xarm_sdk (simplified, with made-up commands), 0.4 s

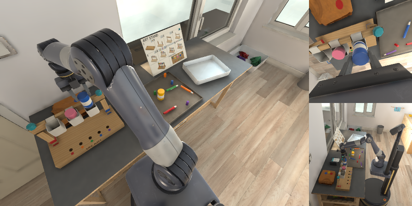R 533 197 290, -14 -2 -99, 13 -99 0, 48. Base. Camera 5 116 784, 51 -31 -80, -52 -86 0
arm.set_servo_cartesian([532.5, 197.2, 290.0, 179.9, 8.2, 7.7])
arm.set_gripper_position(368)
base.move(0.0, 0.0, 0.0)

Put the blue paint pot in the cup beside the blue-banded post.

arm.set_servo_cartesian([533.0, 196.6, 257.1, 179.9, 8.1, 7.7])
arm.set_gripper_position(323)
base.move(0.1, -0.2, 0.0)
